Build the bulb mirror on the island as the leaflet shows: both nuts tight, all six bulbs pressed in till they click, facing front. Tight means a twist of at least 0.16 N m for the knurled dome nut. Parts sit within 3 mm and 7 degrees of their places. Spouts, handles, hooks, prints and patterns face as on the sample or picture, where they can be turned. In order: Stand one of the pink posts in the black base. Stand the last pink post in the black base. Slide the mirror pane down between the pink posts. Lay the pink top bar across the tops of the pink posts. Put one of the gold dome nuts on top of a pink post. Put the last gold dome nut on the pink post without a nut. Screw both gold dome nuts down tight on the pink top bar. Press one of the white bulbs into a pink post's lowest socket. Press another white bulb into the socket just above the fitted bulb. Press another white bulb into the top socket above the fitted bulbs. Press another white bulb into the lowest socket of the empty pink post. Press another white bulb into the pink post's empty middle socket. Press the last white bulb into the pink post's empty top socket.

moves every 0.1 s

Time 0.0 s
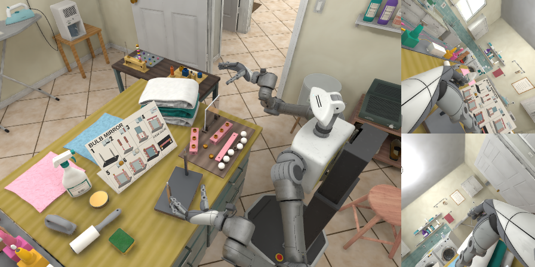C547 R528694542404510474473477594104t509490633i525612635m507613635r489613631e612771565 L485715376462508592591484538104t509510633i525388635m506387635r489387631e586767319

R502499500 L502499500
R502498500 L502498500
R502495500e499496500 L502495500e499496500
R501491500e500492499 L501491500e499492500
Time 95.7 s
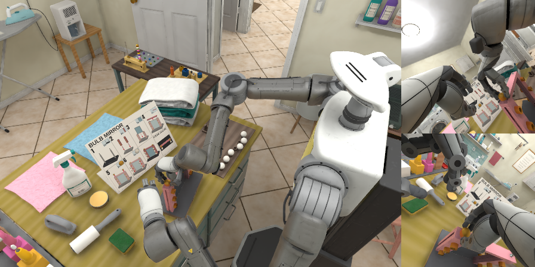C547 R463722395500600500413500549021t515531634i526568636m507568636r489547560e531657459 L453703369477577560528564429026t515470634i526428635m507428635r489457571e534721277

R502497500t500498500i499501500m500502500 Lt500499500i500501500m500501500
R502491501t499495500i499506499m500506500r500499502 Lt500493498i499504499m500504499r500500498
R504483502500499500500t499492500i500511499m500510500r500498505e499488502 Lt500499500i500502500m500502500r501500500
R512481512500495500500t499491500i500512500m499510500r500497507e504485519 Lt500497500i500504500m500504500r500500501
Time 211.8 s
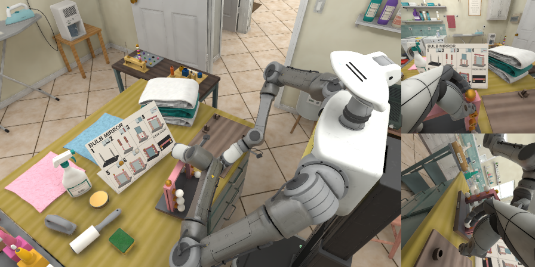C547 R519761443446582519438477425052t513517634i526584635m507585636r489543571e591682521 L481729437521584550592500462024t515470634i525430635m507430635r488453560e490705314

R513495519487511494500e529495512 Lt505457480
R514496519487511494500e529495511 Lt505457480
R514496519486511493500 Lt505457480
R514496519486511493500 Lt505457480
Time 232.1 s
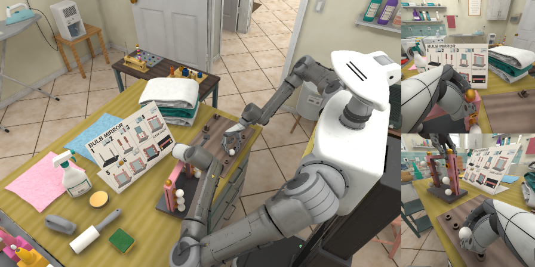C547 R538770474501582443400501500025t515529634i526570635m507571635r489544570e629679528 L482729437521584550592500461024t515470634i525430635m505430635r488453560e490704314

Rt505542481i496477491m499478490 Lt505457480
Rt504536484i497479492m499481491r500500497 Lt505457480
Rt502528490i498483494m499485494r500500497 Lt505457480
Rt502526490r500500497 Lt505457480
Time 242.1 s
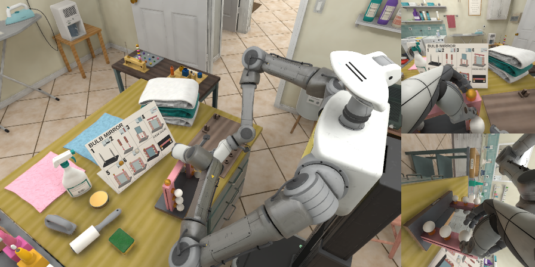C547 R500736431425558531462500408043t514521633i526579635m507581635r489545564e560655508 L481729437521584550592500462043t514479634i526420635m508419635r489456565e490704314

R533491500r500499506e510498509 L499477495t499504500r500501508
R536491511i500503500r500499505e522499518 L499471493i499499500r500500503
R537491522e540504529 L498468486
R536492530 L495470475
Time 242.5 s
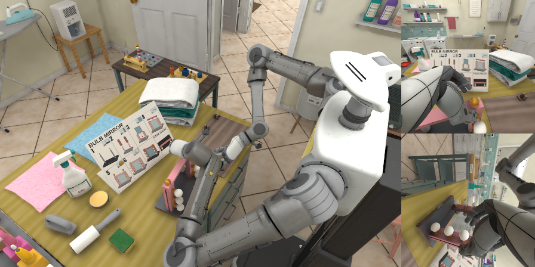C547 R514732435425558531462500408054t513516634i526585635m507586635r489544571e569655515 L480718433521584550592500462052t513483634i525416635m507415636r489457572e486697312

R533493531e552500529 L494474464
R528494526e550499525 L493478456
R521495519e541499518 L492481454
R514497513e526497510 L493483459
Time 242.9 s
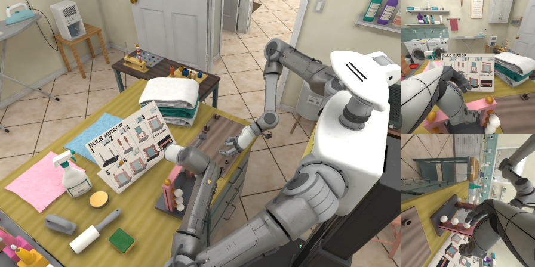C547 R526729446424558531462500408054t513516634i526585635m507586635r489544571e590655526 L477708416521584550592500462052t513483634i525416635m507415636r489457572e488686294

R508499508e514497505 L494487469
Re504498501 L496492479
L498495488
hold
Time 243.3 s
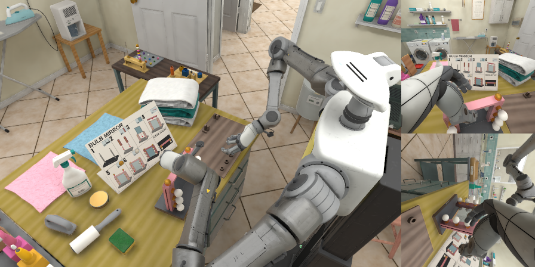C547 R527729449425558531462500408054t513516634i526585635m507586635r489544571e593654528 L475704406521584550592500462052t513483634i525416635m507415636r489457572e491678283

hold
hold
hold
hold
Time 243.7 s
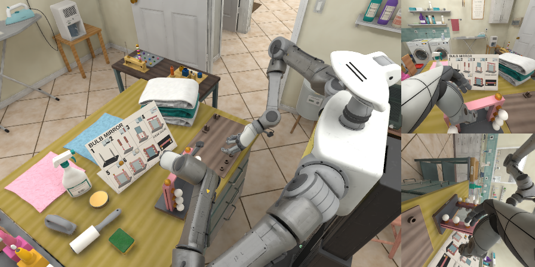C547 R527729449425558531462500408054t513516634i526585635m507586635r489544571e593654528 L475704406521584550592500462052t513483634i525416635m507415636r489457572e491678283

hold
L502499500
hold
hold
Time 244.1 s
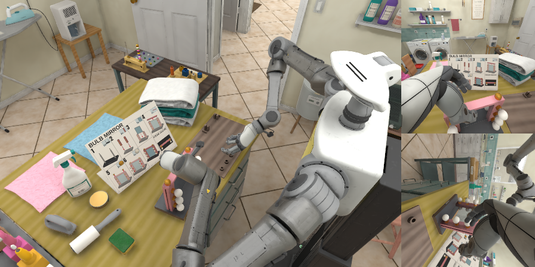C547 R527729449425558531462500408054t513516634i526585635m507586635r489544571e593654528 L475704406521584550592500462052t513483634i525416635m507415636r489457572e491678283

hold
L501499500
done
